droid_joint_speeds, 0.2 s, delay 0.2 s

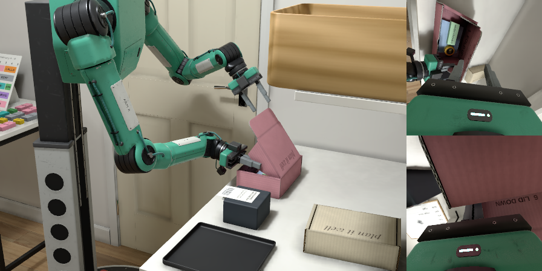R joints 17 -1 -66 73 -68 -87 102, 554 10 103, 90 -42 -14, 43 90 6, 2. L joints 26 39 -41 125 29 -78 -44, 551 155 272, 59 -26 -77, 78 -7 62, 50. Torso joints 830. Base. Camera 546 -1505 749, -11 93 -34, 99 12 1

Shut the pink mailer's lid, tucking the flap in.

[0.00, 0.00, 0.00, 0.00, 0.00, 0.00, 0.00, 1.00, 0.22, -0.14, -0.20, -0.23, 0.00, -0.06, -0.31, 0.54, 0.000, 0.000, 0.000, 0.00]
